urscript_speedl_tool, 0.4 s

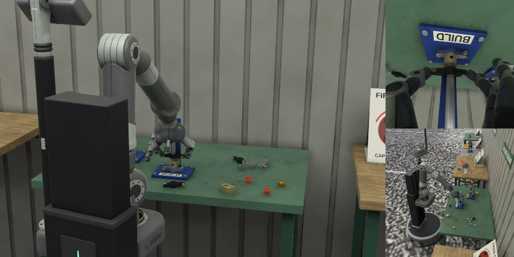R -69 670 2033, 8 83 56, -99 -1 15, 73, tips 0 -51 176, 30 96 176, 0 46 178, -30 94 177. Base. Camera 757, 0 27 96, 100 -1 0

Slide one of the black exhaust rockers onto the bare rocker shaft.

speedl(in_tool([0.010, 0.000, 0.015, 0.00, 0.00, 0.00]), a=5)
rq_move(157)
set_thumb([0.000, 0.000, 0.000])
set_index([0.000, 0.000, 0.000])
set_middle([0.000, 0.000, 0.000])
set_ring([0.000, 0.000, 0.000])
set_base([0.000, 0.000, 0.000])
